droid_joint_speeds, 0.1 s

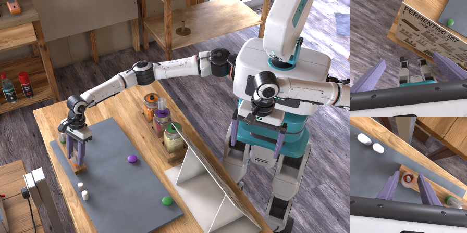R joints 71 65 -66 41 -96 74 -14, 517 -679 70, 25 -5 -97, -22 -98 0, 50. L joints 128 9 -97 71 -54 102 -117, 440 18 375, 0 0 -100, 0 -100 0, 128. Torso joints 406. Base. Camera 1362 165 1374, -66 -30 -69, -41 91 -1

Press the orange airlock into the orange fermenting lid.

[-0.01, 0.02, 0.01, 0.01, 0.02, 0.00, -0.04, 0.92, 0.00, 0.00, 0.00, 0.00, 0.00, 0.00, 0.00, 0.00, 0.000, 0.000, 0.000, 0.00]
